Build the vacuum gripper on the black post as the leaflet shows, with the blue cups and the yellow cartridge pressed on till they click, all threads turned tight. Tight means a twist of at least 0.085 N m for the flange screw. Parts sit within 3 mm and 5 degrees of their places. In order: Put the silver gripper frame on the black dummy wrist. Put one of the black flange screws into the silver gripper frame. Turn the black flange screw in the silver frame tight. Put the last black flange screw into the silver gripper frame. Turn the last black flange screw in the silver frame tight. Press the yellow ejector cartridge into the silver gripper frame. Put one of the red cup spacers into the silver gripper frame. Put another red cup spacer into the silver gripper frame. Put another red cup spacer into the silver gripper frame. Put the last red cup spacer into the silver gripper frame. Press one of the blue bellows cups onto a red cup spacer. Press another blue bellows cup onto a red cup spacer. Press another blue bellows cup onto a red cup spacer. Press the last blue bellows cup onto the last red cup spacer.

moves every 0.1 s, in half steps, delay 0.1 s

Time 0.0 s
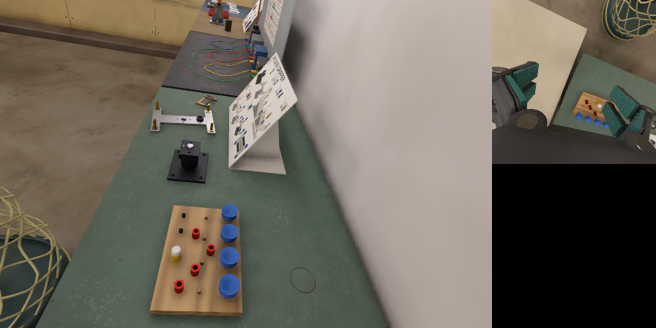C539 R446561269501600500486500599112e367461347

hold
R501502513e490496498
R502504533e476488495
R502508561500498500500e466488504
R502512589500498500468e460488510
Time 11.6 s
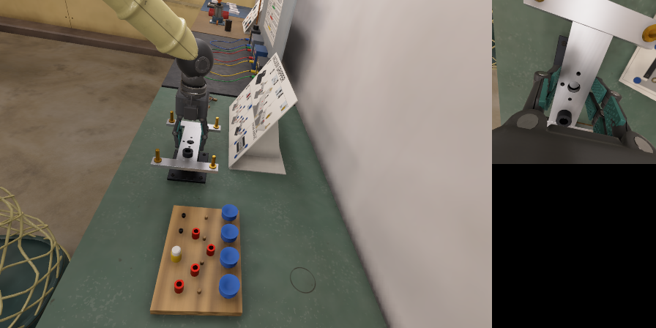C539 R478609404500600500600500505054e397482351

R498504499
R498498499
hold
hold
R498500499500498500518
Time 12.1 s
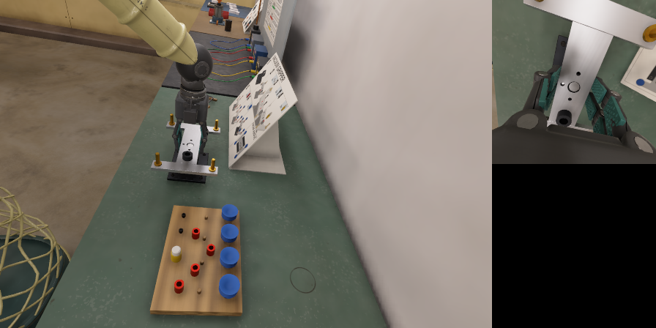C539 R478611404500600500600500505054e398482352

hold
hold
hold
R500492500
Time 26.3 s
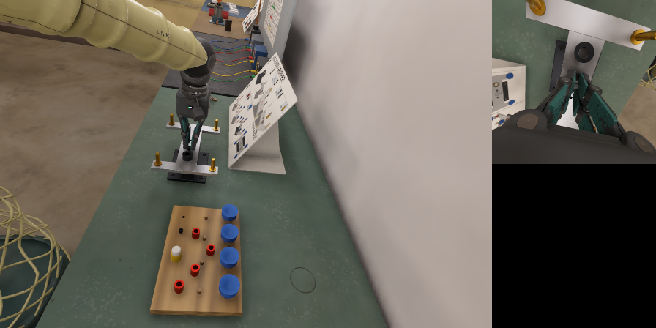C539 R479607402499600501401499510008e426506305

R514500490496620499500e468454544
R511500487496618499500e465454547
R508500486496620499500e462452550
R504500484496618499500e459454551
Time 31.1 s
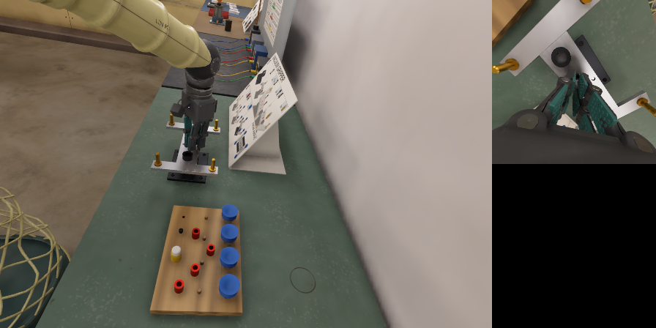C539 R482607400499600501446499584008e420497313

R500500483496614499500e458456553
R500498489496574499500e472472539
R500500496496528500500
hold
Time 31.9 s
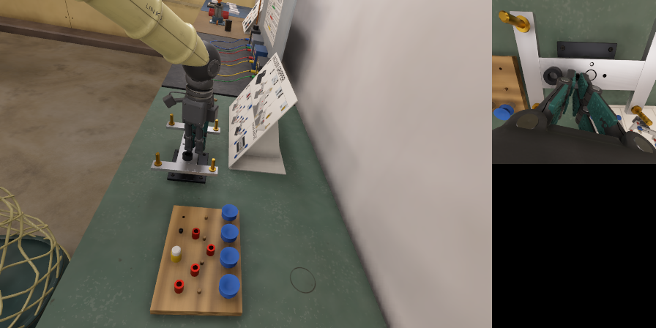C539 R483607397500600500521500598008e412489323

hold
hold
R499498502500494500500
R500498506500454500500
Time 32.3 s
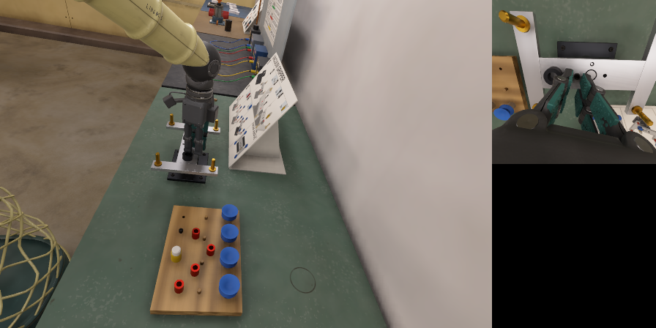C539 R483607397500600500521500598016e412489323

R499500513502410501500
R498502516502386501500e540544451
R494502515502382501500e540546451
R488500515502380501500e537546454
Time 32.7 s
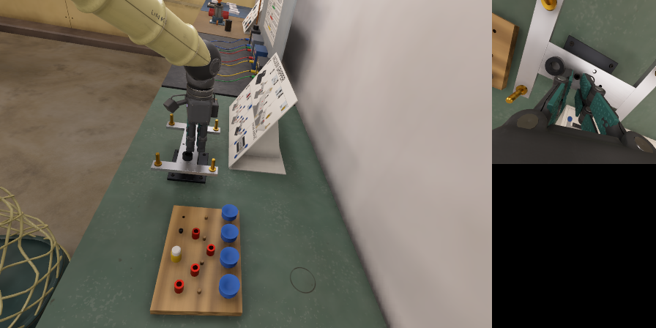C539 R482607400499600500466500594016e418495316

R485500511502380501500e531544458
R484500509503380499500e528544459
R485500505503382499500e526544459
R484500502500384500500e525544462
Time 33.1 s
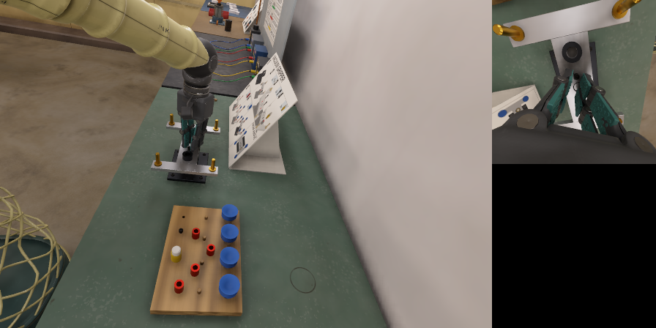C539 R480607402500600500405500531016e424504306

R484502498500386500500e522542464
R485502494502388501500e519540462
R486500492501390503500e518538464
R489498489501390503500e515538465
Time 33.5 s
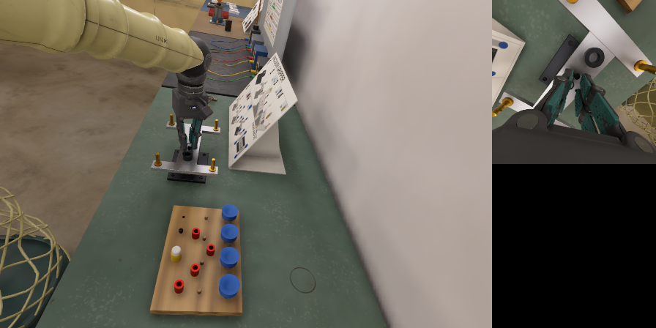C539 R476607402500600500414500448016e429513298

R492500488502390501500e515538467
R494502489502412501500e511532472
R498500495500456500500e505516487
R498500499500488500484
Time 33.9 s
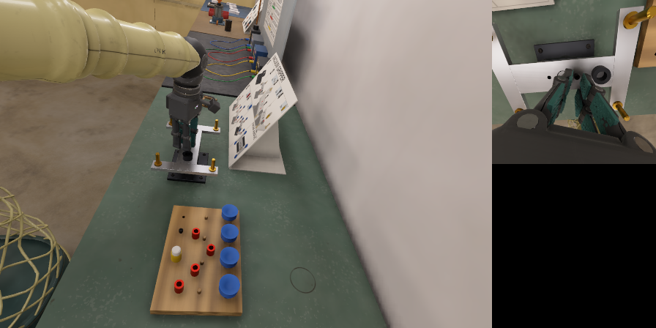C539 R475607400500600500468500405016e432521291

hold
hold
hold
R500500504500520500500
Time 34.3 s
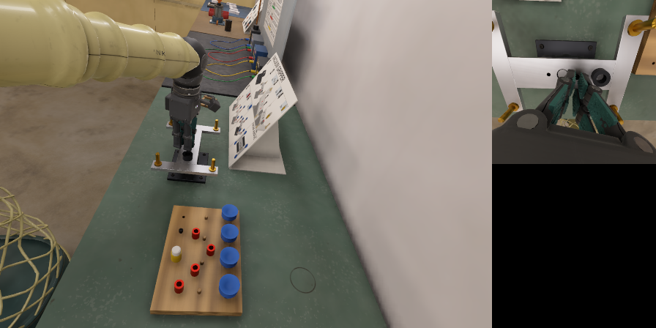C539 R474607399500600500479500402008e432521291

R503500510498564499500
R506500513498596499500e489466530
R508500512498606499500e489468530
R511500511498608499500e485464533
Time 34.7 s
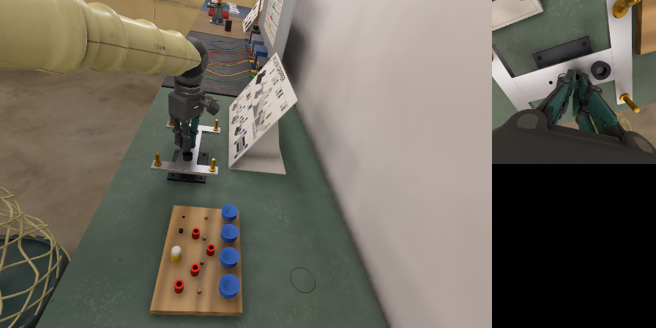C539 R475607400500600500450499413008e431517295

R514500508498610499500e482460536
R515500506498612499500e479460537
R515500501499614497500e478458536
R516500498497614497500e475458538
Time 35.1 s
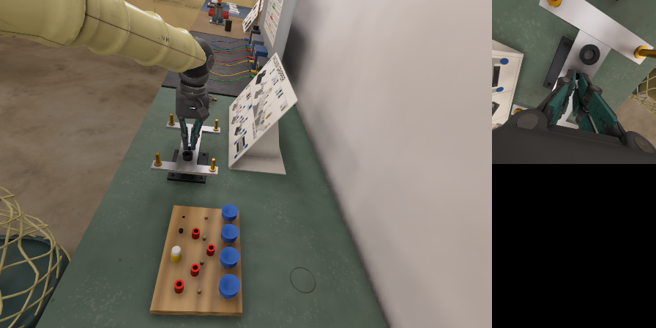C539 R478607402499600500401499488008e428509302

R515500495496616499500e474456541
R514500492496618499500e471456542
R511500489496618499500
R508500486496620499500
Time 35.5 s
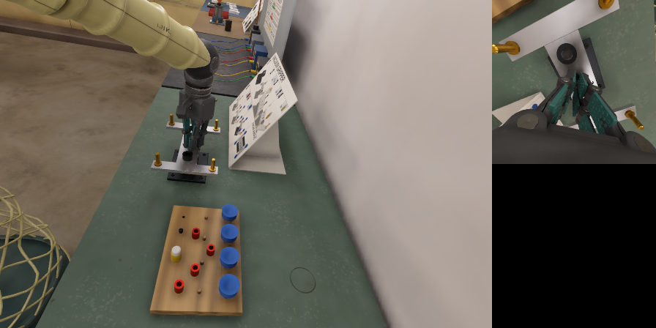C539 R481607402499600500420499560008e422500310

R504500484496618499500e460454549
R502498484496614499500e461458547
R500498489498580499500
R500498496498532499500
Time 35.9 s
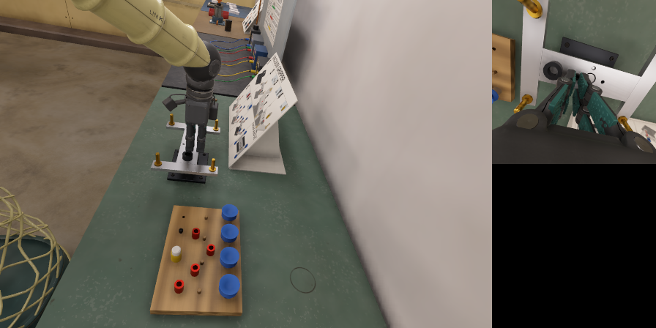C539 R483607398499600501507499600008e414491319

hold
hold
hold
hold
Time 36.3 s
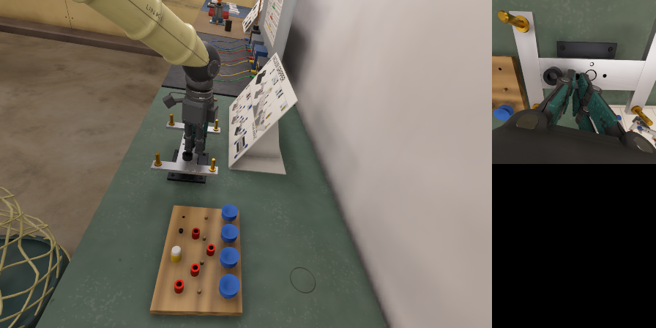C539 R483607397500600500521500598008e413489322

hold
hold
R500496500500500500510
R500496500500500500508
hold
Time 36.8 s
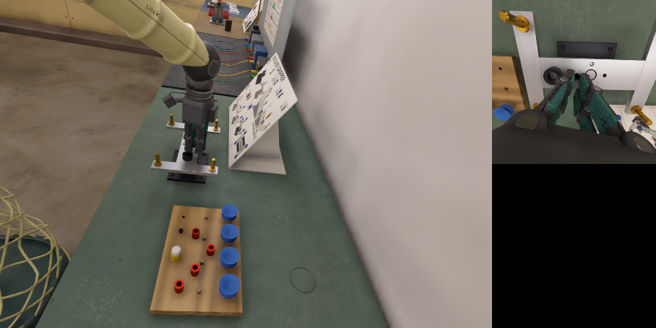C539 R483607397500600500521500598017e413489322

hold
R499502504500482500500
R498502510500436500500
R499500515500398500500e538540457
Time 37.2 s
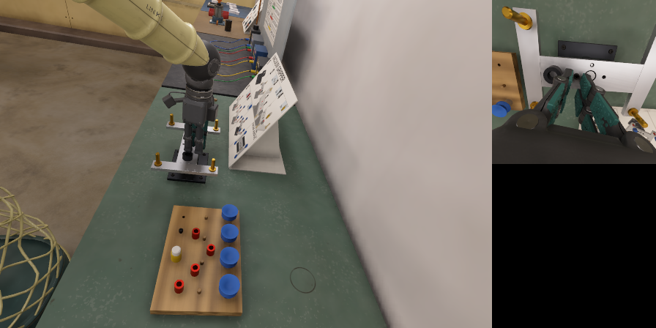C539 R482607398500600500509500600016e413490321

R496500516502382501500e543548450
R492502514502380501500e537546454
R489500513502380501500e533546459
R488500510502382501500e530544460
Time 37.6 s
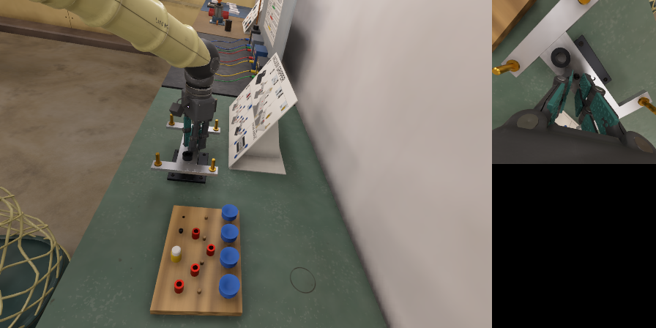C539 R481607401500600500429500571016e421498312

R485500507502384501500e528542461
R483500504500386500500e525542462
R483500500502386501500e522542464
R484502498502386501500e521540463
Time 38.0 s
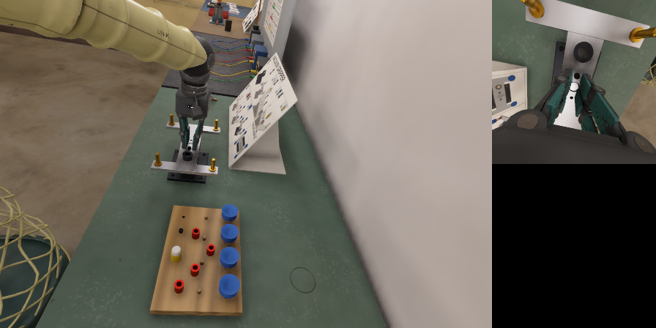C539 R478607402500600499400500491016e427508303

R486502492502390501500e518538464
R488500491502392501500e515538465
R489500489502390501500e515540465
R492500488500392500500e515538467
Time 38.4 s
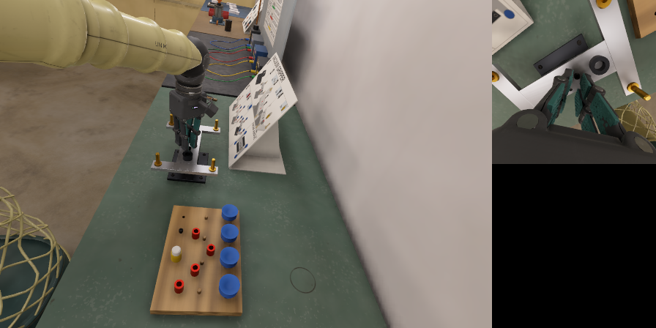C539 R475607401500600500439500421016e430516295

R495500490500424500500
R500500496500468500484
hold
hold
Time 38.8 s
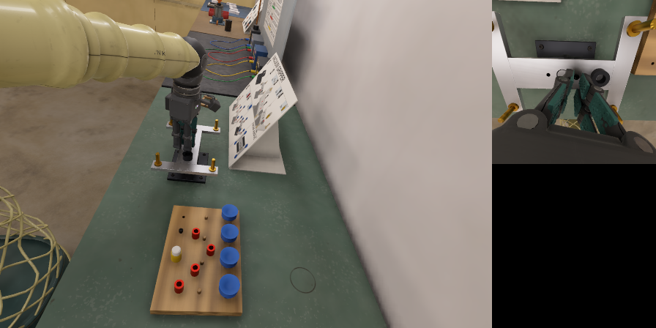C539 R475607399500600500480500402008e432521291

hold
R499500502500502500500
R500500506500534500500
R502500511500576500500e491476522
R506500513498600499500e489468530
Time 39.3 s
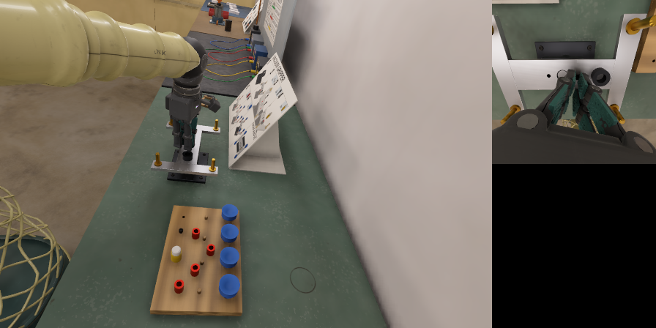C539 R475607400500600500470500405008e432520292

R508500514498608499500e485464533
R511500511500610500500e485462535
R514500509500612500500e482460536
R515500506498612499500e479460537
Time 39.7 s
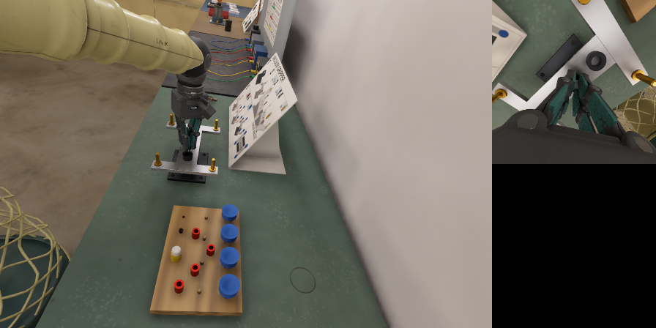C539 R477607402499600500411499454008e429513298

R515500501498614499500e478460536
R515500499497614497500e475458538
R515500495497616497500e472456541
R514500492496618499500e469454542
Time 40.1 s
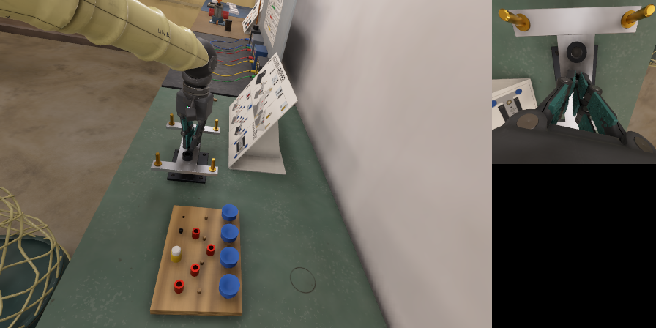C539 R480607402499600500407499536008e425505306

R511500489498620499500e466454543
R508498486496620499500e463452546
R506498485496620499500e459452551
R501498485496608499500e462456550
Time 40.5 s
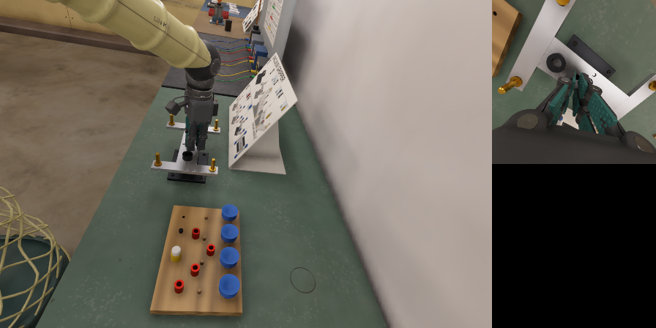C539 R482607399499600501470499595008e418495314

R501498492496564499500
R501498498498520499500
hold
hold
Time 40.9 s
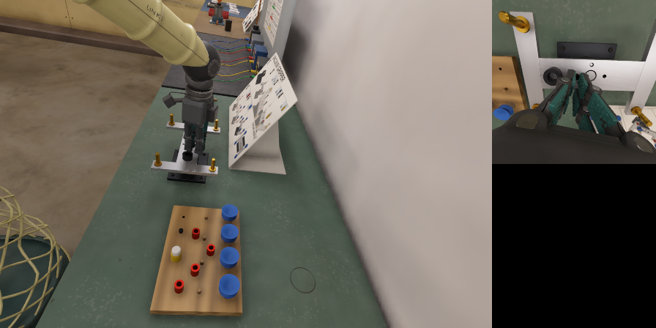C539 R482607397499600500521500598008e413490321

R500498500500500500510
R500498500500500500508
hold
hold
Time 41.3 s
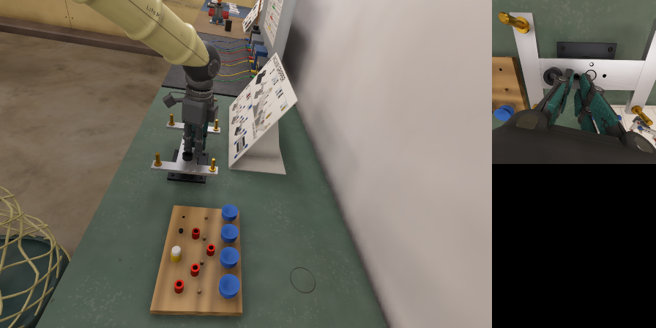C539 R482607397499600500521500598018e413489321

R501500503500488500500
R501500509500444500500
R499500515500402500500e533538459
R496502516502384501500e540546451
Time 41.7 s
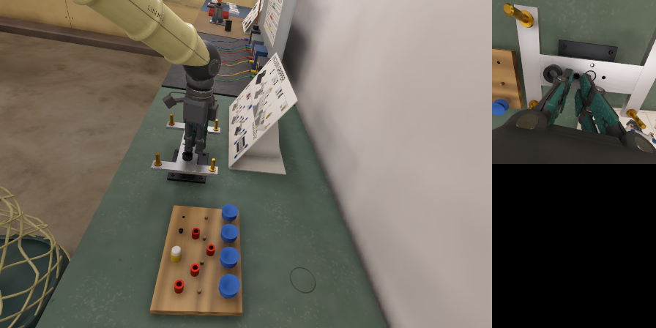C539 R483607398500600500504500600016e415491319

R492502514502380501500e537546454
R489500513502382501500e534544457
R487500512502382501500e530544460
R486500508502382501500e528544461
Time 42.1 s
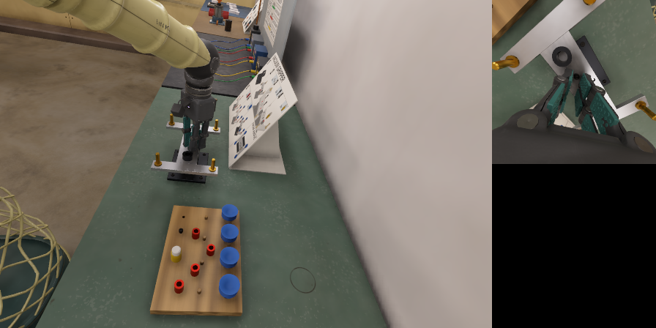C539 R481607401500600500425500566016e423501310

R483500504502386501500e525542462
R483500500502386501500e521540463
R484500498502386501500e520540465
R485500494502388501500e518540464
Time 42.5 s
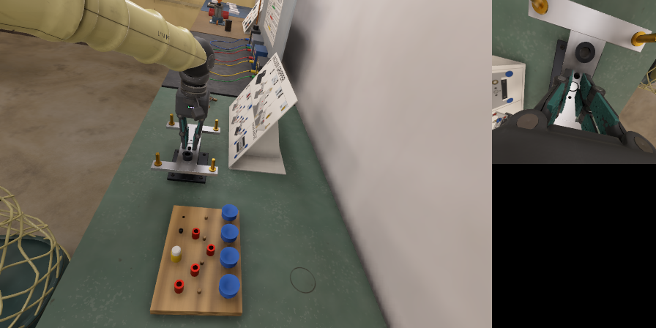C539 R478607402500600500401500485016e428510301

R488500491502392501500e517538466
R489502489500392500500e515538467
R492500488500392500500e515538467
R495500492502416501500
